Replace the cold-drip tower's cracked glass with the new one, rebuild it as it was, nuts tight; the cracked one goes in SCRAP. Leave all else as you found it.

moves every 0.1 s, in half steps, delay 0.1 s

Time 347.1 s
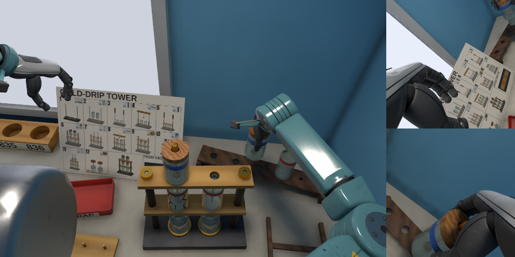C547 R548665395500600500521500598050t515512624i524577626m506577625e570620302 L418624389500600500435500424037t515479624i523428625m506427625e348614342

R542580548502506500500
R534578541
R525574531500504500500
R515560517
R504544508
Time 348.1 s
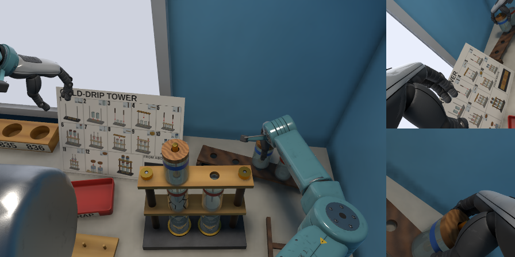C547 R558689406500600500524500597050t515512624i524577626m506577625e562630311 L418624389500600500435500424037t515479624i523428625m506427625e348614342

R498512492506500498500
R500510496
R500510500 L500500500
R500510500
hold
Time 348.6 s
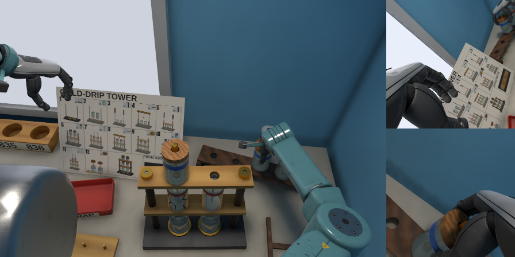C547 R558693405501600503524496597050t515512624i524577626m506577625e563632308 L418624389500600500435500424037t515479624i523428625m506427625e348614342

hold
hold
R498510500
R498518500
R500520500
R500516500t502519498i498490498m500491498
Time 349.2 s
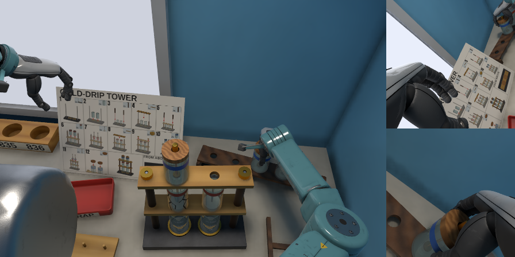C547 R558695405501600503524496597050t515512624i524577626m506577625e562633309 L418624389500600500435500424037t515479624i523428625m506427625e348614342

R500510500t501506500i499497500m500497500
R500502500500502500500t500499500i500501500m500501500
R500502500500504500500t500499500
R500498500t500499500i500502500m500502500
R500476498500502500500t500498500i500502500m500502500
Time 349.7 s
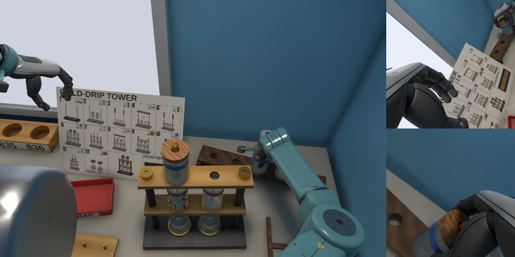C547 R558697405501600504526496597054t515509625i524578626m506579625e562634309 L418624389500600500435500424037t515479624i523428625m506427625e348614342

R500448498t500495500i500507500m500507500e514472495
R496420496t500493500i500511500m500510500e518460493
R486406491t500499500i500505500m500504500e520458489
R469406477498502500500t500498500i500505500m500504500
R452414464498504500500m500503500
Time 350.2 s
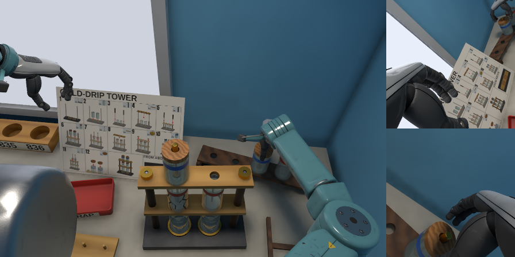C547 R556682404502600504527496596069t515504625i524588626m506588625e565627307 L418624389500600500435500424037t515479624i523428625m506427625e348614342

R442420457498504502500t500499500m500503500
R438424455498504502500
R436424453498506500500
R434426453
R436424455498504500500e498468508
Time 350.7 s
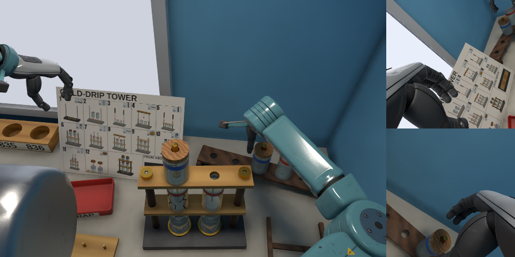C547 R542661393501600503531497595072t515503625i524590626m506590625e569620304 L418624389500600500435500424037t515479624i523428625m506427625e348614342

R436426455498504502500t500499500i500501500m500501500e495464512
R434426453498504502500
R434424453498504502500
R436424453498506500500
R436426453496506500500m500501500
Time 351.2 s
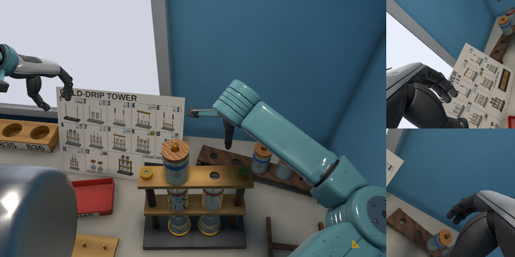C547 R525641380501600503534497594073t515502625i524591626m506591625e568612307 L418624389500600500435500424037t515479624i523428625m506427625e348614342

R436426453e469454531
R434426453498504502500t500499500i500501500e471436523
R430434451498504502500e467416516 Le500502500
R426448447498506500500m500501500e464410510
R427468445498506500500e462418506
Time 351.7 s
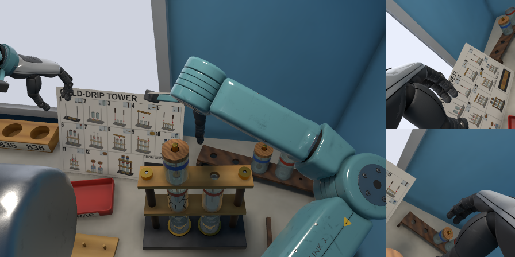C547 R507622367500600501538499592075t515502625i524591626m506591625e560597313 L418624389500600500435500424037t515479624i523428625m506427625e348614342

R432488449498504500500e464432504
R450506462498502502500e470452501
R469514477498502502500e482468497
R486510491e492482496
hold
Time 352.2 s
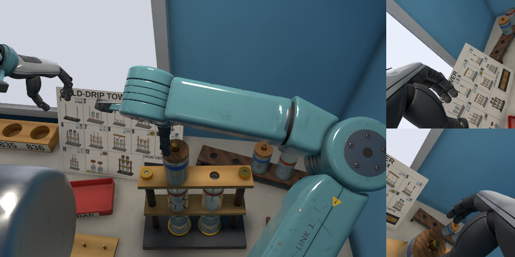C547 R492619356500600500542500591075t515501625i524591626m506592625e552581314 L418625389500600500435500424037t515479624i523428625m506427625e348614342

hold
hold
R502522502e504502498
R504546500t500504500m500498500e504502496
R504562500t500501500e506510500
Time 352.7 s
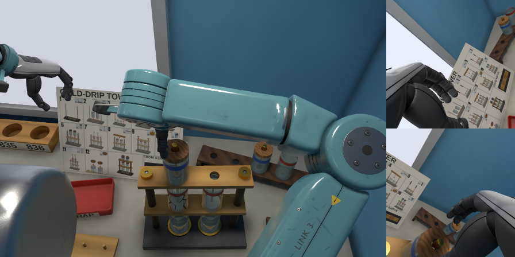C547 R492621356500600500542500591075t515501625i524591626m506592625e552580314 L418624389500600500435500424037t515479624i523428625m506427625e348614342

R502562500t500502500
R502554500t500509500i499496500m500495500
R500542500t500504500i500497500
R500524500t500508500i500492500m500491500
Rt500496500i500491500m500488500
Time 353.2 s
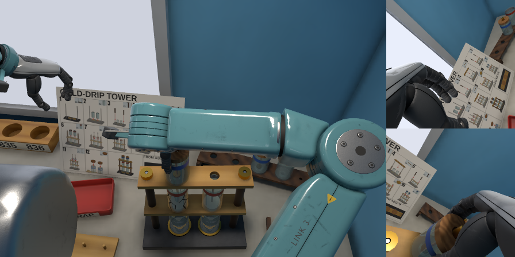C547 R492635356500600500542500591065t515508625i524589626m506587625e553584315 L418624389500600500435500424037t515479624i523428625m506427625e348614342

Rt500496500i500490500m500488500
Ri500490500m500495500
Ri500495500
Rt500501500i500498499m500498499
R500496500t501512500i500495499m500493499
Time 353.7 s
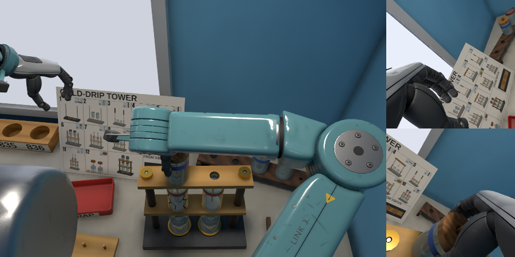C547 R492636356500600500542500591057t515504625i524575626m506576626e553585315 L418624389500600500435500424037t515479624i523428625m506427625e348614342

R500486500t501521499i499491498m500489497
R500474500t501524498i499489498m500488497
R500460500
R502458506t501524497i499488498m499486496
R511470526500504500500
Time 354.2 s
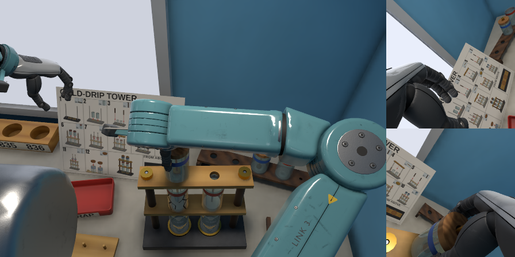C547 R492632356500600500542500591051t515508625i524573625m507574625e553583314 L418624389500600500435500424037t515479624i523428625m506427625e348614342

R520488547500506500500
R531508569500508500500
R536526578500508500500e500520510
R536548578500508500500e499526514
R531564573502506500500e495536520
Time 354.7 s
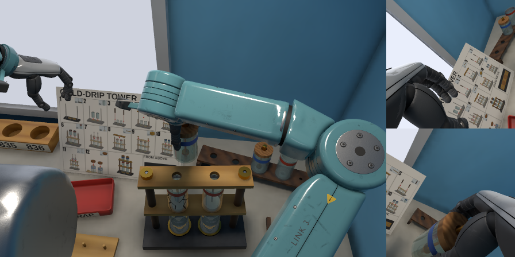C547 R498630369500600499547501588050t515508625i524573625m506573625e553585315 L418625389500600500435500424037t515479624i523428625m506427625e348614342

R531574571502506500500e497540520
R531576569502508500500
R531576567500508500500
R529576567500506500500
R529574569502506500500
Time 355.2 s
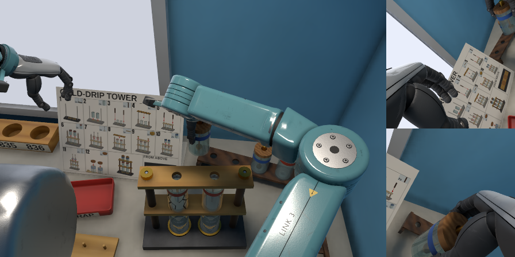C547 R507649388500600499553501585050t516508625i524573625m506573625e551595321 L418624389500600500435500424037t515479624i523428625m506427625e348614342

R529574569502506500500
R531576569502508500500e469542527
R529576569502508500500e463544528
R529574569502506500500t500525497m500487496e457546528
R527572565502506500500e451548526
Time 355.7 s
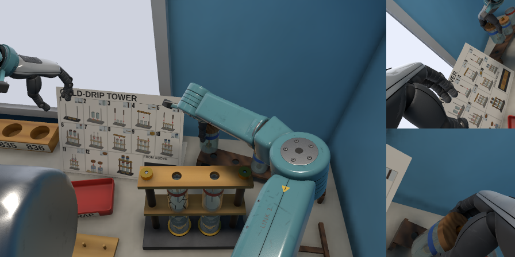C547 R515669406500600499558501581050t516508625i524573625m506573625e544607328 L418625389500600500435500424037t515479624i523428625m506427625e348614342

R522574551502506500500e451550522
R514570535
R505554520
R500536508
R500516502
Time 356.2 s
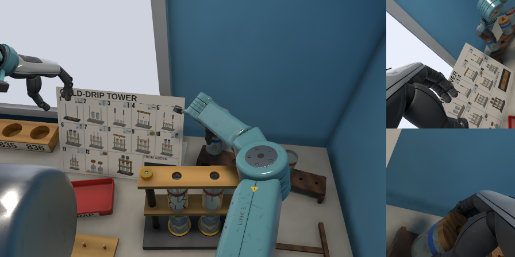C547 R520687418500600499561501579050t515508625i524573625m506573625e533619333 L418625389500600500435500424037t515479624i523428625m506427625e348614342

hold
hold
R498504500502500500500
R498508498504500500500
R500510498
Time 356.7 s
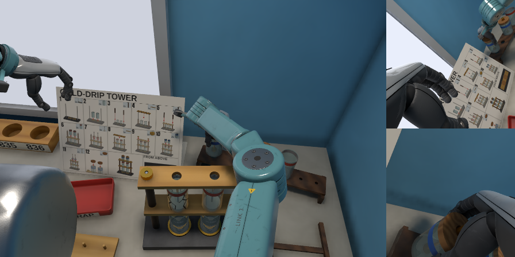C547 R520689418500600500561500579050t515508625i524573625m506573625e532621333 L418624389500600500435500424037t515479624i523428625m506427625e348614342

R500508500
R500508500
R500508500
R500506500
hold
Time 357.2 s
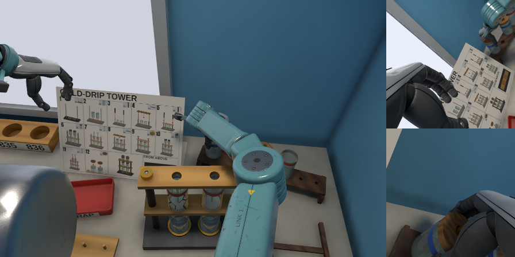C547 R520692418500600501561499579050t515508625i524573625m506573625e532622333 L418624389500600500435500424037t515479624i523428625m506427625e348614342

hold
hold
R500508500 L519506487500514500500
R500518498 L541514474500528500500i500499500
R500522498 L553516468500536500500
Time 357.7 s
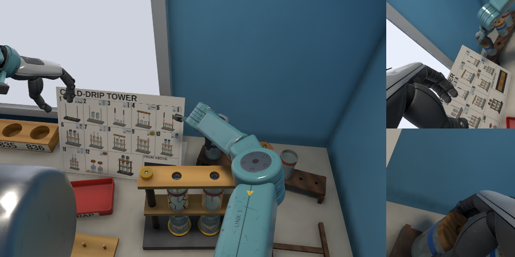C547 R520694418500600501561499579050t515508625i524573625m506573625e532623333 L421625387500600500430500428037t515479624i523428625m506427625e348614342

R500518500t501519498i499492498m500490497 L554516466500538500500
R500510500t500506500i500497499m500496499 L554518466500538500500e525506513
R500502500500498500500t500499500i500501500m500501500 L556518465500536500500
Rt500499500i500502500 L555516467500536500500
R502494500500496500500t500499500i500502500m500502500 L555516468500538500500
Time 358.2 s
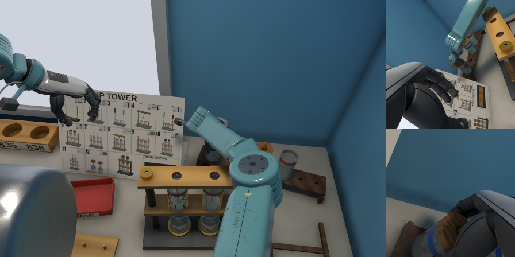C547 R520697418500600501560499580054t515505624i524574625m506575625e531625333 L437630378500600500409500459038t515479624i524427625m506427625e357617346

R500472500t500498500i500502500m500502500 L555518468498538500500
R500446498t500495500i500507500m500507500e516464501 L554518466498536500500t500501500
R502422492t500492500i500514500m500514500e528448495 L554518466500536498500
R505408480t500499500i500508500m500508500e542444488 L554518466500538498500
R508410458500498500500i500505500m500505500e559442475 L554518466500538500500
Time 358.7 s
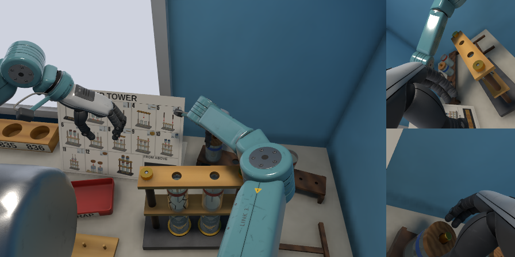C547 R520684417500600502559499580071t515499625i524585625m506585626e535618332 L450635370500600500401500489038t515480624i524427625m506427625e365620349

R513420435t500502500i500499500m500498500e572444461 L555516467500536500500i500499500m500499500
R516428419498496500500t500504500e576450451 L555516468500536500500
R516430415t500507500i500496500m500496500e570456447 L554516466500536500500
R516432415498496500500t500502500i499499500m500499500e563460443 L554518466500536500500
R516434413t500507500i499495500m500495499e555464443 L555518467500536500500t500501500
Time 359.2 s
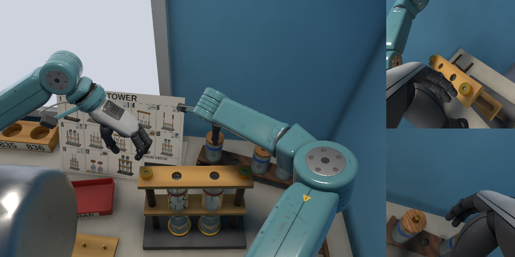C547 R524663398500600502557498582063t515506625i524584625m506584626e553604321 L465639361500600500403500522039t515480624i524426625m507426625e379622352

R518436411498496500500t500503500i500497500m500497500e553468440 L549514470500534500500
R518442409496496500500t500506500i500495500m500495500e551474434 L541512474500528500500
R518448407496496500500t500504500 L523508485500516500500
R518454405t500504500i500495500m500495500 L508504494
R518464407498496500500t500504500m500497500 L500500500
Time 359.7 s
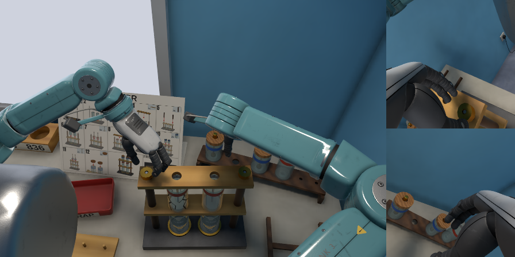C547 R529648374500600501554499584052t515511625i524579625m506578625e568597304 L474642355499600500411500545040t515481624i524426625m507426625e392623352

R516472413498496500500t500504500i500496500m500497500
R513482431t500504500i500498500
R510490452496498500500t500505500
R505496476i500498500m500498500
R502498492t500511498i500494499m500494498
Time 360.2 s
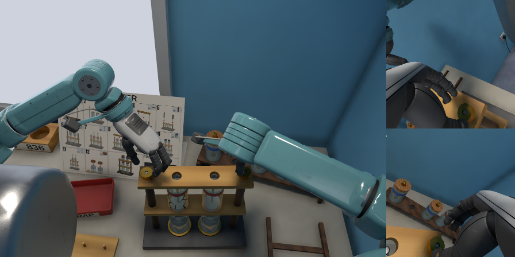C547 R532642356500600500552500585042t515517625i524574625m506574625e576598289 L474642355500600500410500544040t515481624i524426625m507426625e392623352

R500500500t500501500i500501500m501500500
R500500500500500500500i500502500m500502500
R500504500m500503501 L500502500
R500516500 L500514498
R500530500t500503500i500498500m500498500 L500528498t500498500i500502500m500503500
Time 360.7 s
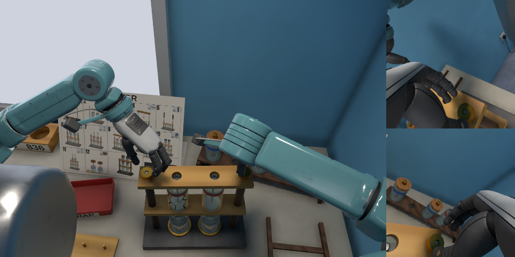C547 R532642356500600500552500585039t515520625i524574625m506574625e576598288 L474643355500600500410500544040t515481624i524426625m507426625e392623352

R500534500t500506500i500495500m500495500e500504500 L500534498t500495500i500504500m500505500
R500530500t500506500 L500528500i500504500m500505500
R500516500500502500500t500501500i500496500m500495500 L500516500500502500500t500496500i500504500m500505500
Ri500496500m500495500 Lt500501500i500504500m500505500
Rt500503499i500499500m500499500 L502502500i500504500
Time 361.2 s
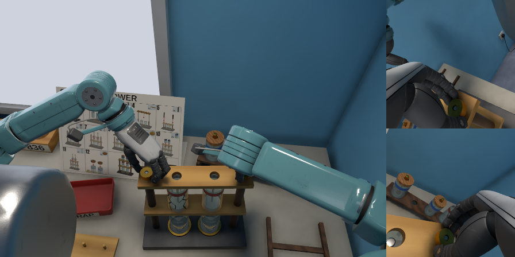C547 R532649356500600500553500585031t515522625i524568625m506567625e576600288 L474649354500600500411500545030t515477624i524431625m506433625e391627351

R500500502500490500500t500512497i500497499m500498498 L502500500500492500500t500499500i500499500m500501500
R500500500500452500500t501521494i499493498m500494497 L500500500500462500500t500492499i500502500m500503499
R500500500500412500500t502528492i499490497m499491496 L500500500500430500500t501483496i499506498m500507497
R504500502502396500500 L502500500500418500500t502475493i499511497m499511495
R506498504502398502500i499492498m500491497 L502500500500418498500t504476492
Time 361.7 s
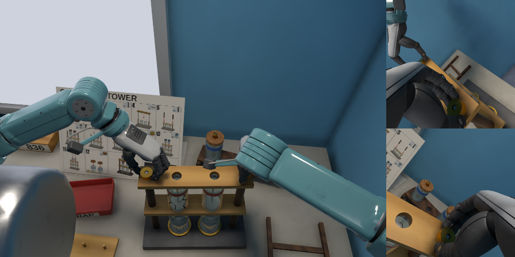C547 R531649355500600499513501599022t518527624i523564624m506564623e579603281 L474649354499600500401499513023t514474624i523435624m507436625e387628351

R506498506502402502500t499524492 L502498500500420498500t505476493i499509498m499511496
R504498506502402500500 L504498500500422500500
R504498506502402500500t498524492e499496514 L504498500500424500500i499510497
R504500506502402502500t497523492m499492497 L504500500500424500500t504478493i499509497
R502500506502400502500 L504500500500420500500t504483495i499506498m500508497
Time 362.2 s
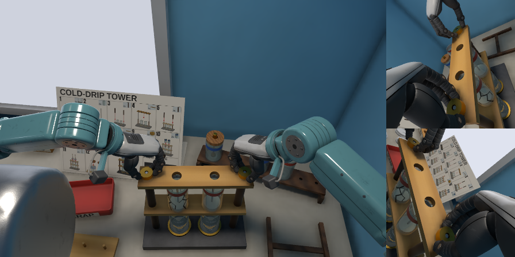C547 R532649355501600499431501572021t519528624i524564625m506564624e581606275 L474649354500600500417500444021t514473624i524436625m506437625e385625351

R502500506502394500500t496520494i499492498m500493498e479490571 L504500500500416500500t504486497i499504499m500506498e554464506
R502500506502396502500t497514496i499494498m500495498 L504500500500418500500t503491498i499503500m500504499e554434506
R502498506502432502500t499505499i500498499m500498499 L504500500502448500500t501497500i500501500m500502500e536440502
R500500504500482500500t500499500i499500500m500500499 L504500500502488502500t500500499i501500500m500500499e506460502
R500500504500542498500t500498500i499500500m500501500 L502500500500544502500t501500500i500499500m500499500e462480504
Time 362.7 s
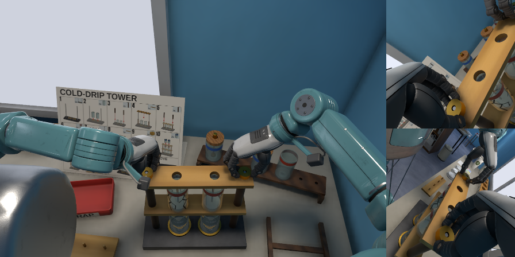C547 R532649355500600500400500505023t519528624i524566625m506565624e576604290 L474649354500600501463501407024t513474624i524436625m506436625e395615352

R502500504500586500500t500498500i500501500m500502500 L502500500498588502500t501501500i500498500m500498500
R502498502502604500500t500498500i500501500m500503501 L500500500498606500500t500501500i500497500m500498500
R500500500500604500500t500498500i500502500m500502500 L500500500500606500500t499502500i500497500m500497500
R498498500500600502500 L500500502500602500500
R500498500502598502500i500500499 L500500502500600498500
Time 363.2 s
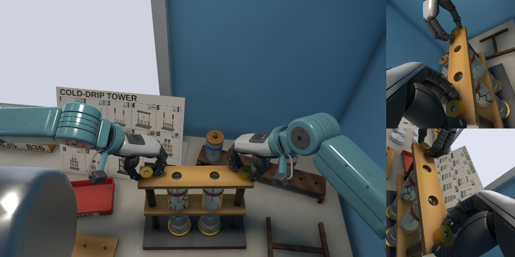C547 R532649356501600499433501574029t519524624i524569625m506568624e580606277 L474649354499600500408499462030t513477624i524433625m506432625e382616352

R500500500502596502500 L500500502498600498500
R500500502500596502500e495484514 L500500500500600500500t501500500i500499500m500498500
R500500502500600500500 L500500500500600500500i500498500
R502500502500606500500i500500501 L500500500500606500500
R500500502500610500500t497500500m500499501e470466587 L500502500500612500500t501495500i500503500m501504500
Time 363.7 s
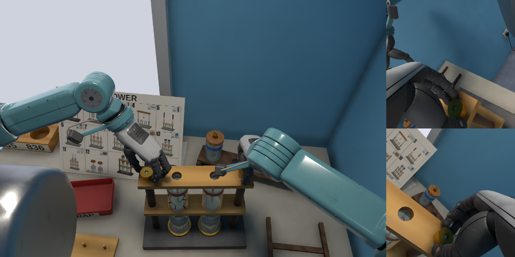C547 R532649355500600499515500599030t519523624i524568624m506568624e580604277 L474649354500600500413500549032t514478624i524431625m506430625e387620352

R500500502500612500500i500498501m500498502 L502500500502614500500m501505500e604466487
R502500502500600500500t497500500i500496500 L500500498502600500500t501495500i500504500e591450484
R502500500500558498500t499505499i500499500m500501500 L500498498500560500500t501496499i499500500m500500499
R500500500500520498500t501515497i499496499m500497498 Lt501487497i499503499m499503498
Rt502524494i499493497m500493496 Lt502478493i499508497m499508496
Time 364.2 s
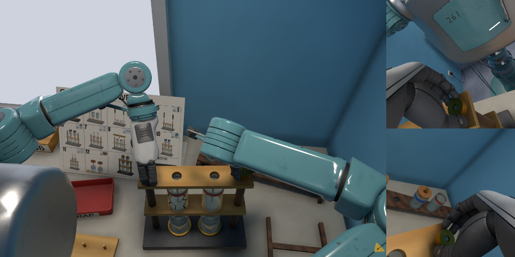C547 R532649356500600500579500561029t515523624i524566625m506567625e572596297 L474649354500600499473502596026t515475624i523434625m507434625e409614349

R502500500t502526492i499491497m500491496 Lt502475491i499509497m499509496
Rt502526492i499491498m500491497 Lt503474491i499510497m500509497
Lt503475492
R504500502498476500500 L502498498502474502500i499510497e470490509
R504500502498432500500i499493498 L502500498504430502500
R504500500500398502500t501522493i499495498m500493497 L500500498502398500500t503477492e387500521
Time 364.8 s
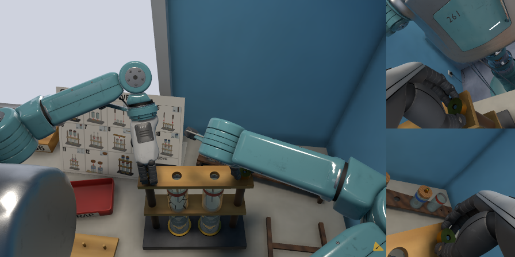C547 R531649356500600500575500566021t516526624i524561624m506564624e572597297 L474649354500600499467501594022t515473624i524435624m506437624e408613350

R504500500500386500500t501518495i499497499m500495498 L500498498500386500500t503479494i498508498m500506498
R504500500502388500500t500515496i499498499m500497499 L502498498500388500500t504481494i498507498
R504500502502394500500t499514496i499498499 L502498498500394498500t504483495i499506499m500505498
R504498502502398502500t498514496 L502500498500400498500t504485496i499505499m500504499
R504500504502402502500t498516496i499495499m500495499 L502500496500404498500e468446493
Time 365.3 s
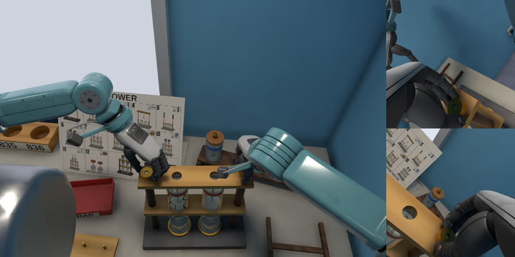C547 R531649355501600499490501600022t517527624i523563624m506564624e581605275 L474649355499600500404499527022t514473624i523435624m506436624e383610352

R506500504502406502500t499522493i499492498m499492497e498496508 L502500496500406498500t504486497i499505499m500504499e486462495
R506500504502404500500t499524492i499491497m499491496 L502500496500404498500e512486499
R504500506502400500500t498524492i499489497m500489496e488490549 L504500498500400500500
R504500506500394502500t497522493i499490497m500490497 L504500498500394500500t505487497e558482501
R504500506502388502500m500491497 L504500498502390500500t505489497i499504499
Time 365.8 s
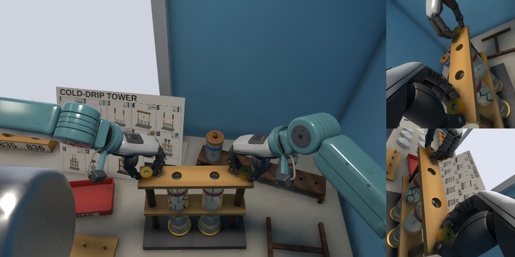C547 R531649355501600499417501556021t518528624i524563624m506564624e580606279 L474649354499600499418499443023t514473624i523435625m506435625e381602352

R502500506502410502500t498511497i499495499m500495498 L504500498502412498500t502494498i500502499m500502499
R502500506502456502500t500499500i499500500m500499500e486492537 L506500498502456498500t499500500i500501500m500501500
R500500506502514500500i499501500m500500499 L504500498502512500500t500501500i500499500m500499500
R502500506500568498500t499498500i499501500m499501500 L504500498500568500500t501501500i500498500m500498500e446510504
R502500504500598500500i500501499m499502499 L502500500500600500500t501502500i500497500m500498500
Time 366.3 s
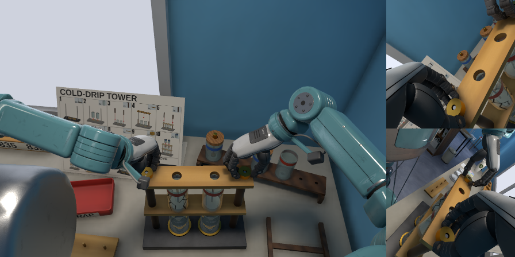C547 R531649355500600500400500506025t519526624i524566625m506565625e576604290 L474649354500600500458500409026t513474624i523434625m506434625e392600351

R500500502502604502500t500498500i500501500m500503500 L500498500500606500500t500502500i500497500m500498500
R500498500502602502500t500498500i500501499m500502500e515502437 L500498500502604498500t500503500m500497500e452516498
R500498500500598502500t500498500 L500500502500600498500m500498500
R500498500500594502500i500501500m500501500 L500500502500596500500
R500500502500596500500t499499500i500502501 L500500502500596500500t501500500i500499500m500499500
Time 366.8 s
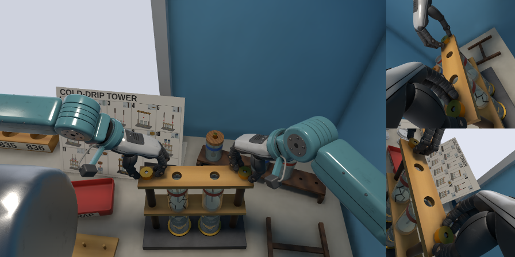C547 R532649355501600500443501582029t518524624i524568624m506568624e581605274 L474649354499600500402499478032t514477624i523430625m506430625e379605352

R502500502500598500500t498500500m500502501 L500500500500598500500
R500500502502602500500 L500502500500604500500e560522501
R500500502502608500500t498501500m501501501e479464569 L500502500500610500500t501499500
R502500502500612500500t499505500i500495500m501496500 L500500500502614498500t501495500i500504500m500504500
R502500502500612500500t499505500 L500500498500614500500e613486481
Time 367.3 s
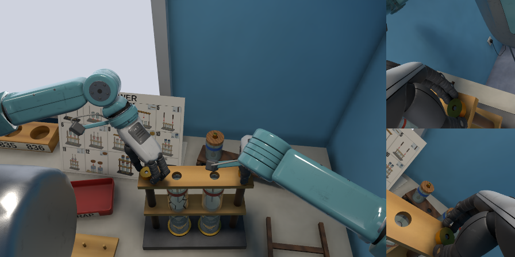C547 R532649355500600500529500596032t516523624i524570625m506570625e579601282 L474649354499600500424500565033t515477624i523430625m506429625e392612352

R500498502500584500500t500503500i499499500m500499500 L500498498500584500500t501500500m500504500
Rt502511498i499498499m499498499 L502498498502538500500t500497499i500499500m500500499
R502502500500480500500t502520494i499494498m499494497 L500502500502480502500t500488497i500503499m500503498
R502502500500428500500t503526492i499490497m499490496 L500502502502426502500t501479494i499507498m500507497e421502518
R502500502498398500500m500492497 L500500500502396500500t502474492i499510497m500510497
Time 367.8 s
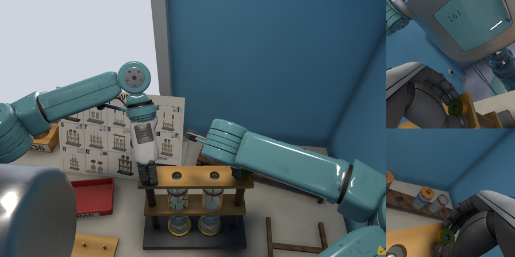C547 R532649355500600500571500570024t515526624i523564624m506565624e573596295 L474649354500600500465500594027t516475624i523433625m506434624e406611350

R504498502500388500500t501525491i499491497m500490497 L502498498500386500500i499510497
R504500502502390502500 L502498498500388500500t504476492i499511497e408472502
R504498504502396502500 L502498498500396498500m499508497
R504498504502402500500t500524492 L502500498500402498500e446440490
R504498504502408500500t500522493i499492498m500491497 L502498498500406498500i498509497
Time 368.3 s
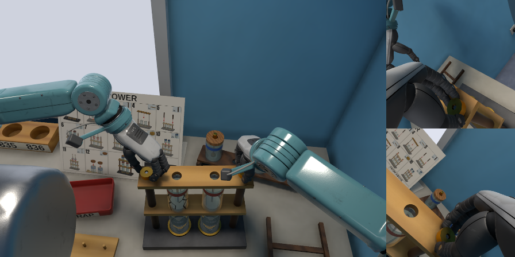C547 R531649355501600499477501597021t516528624i524563624m506564624e581606274 L474649354499600501401499516022t513472624i524435624m506436624e380603352

R504498504502410502500t499520494i499493498m500493497 L504500498500410498500e492448490
R504500506500408502500t499517496i499494499m500494498 L504500498500408498500t505478493e514482497
R504500506500402502500t498514496i499495499m500495498 L504500498500402498500
R504500506500396502500t498512497i499496499m500496499e483488569 L504500500500394498500i499509498
R502500504502392502500t497510497i499497499m500497499 L504498500502388500500
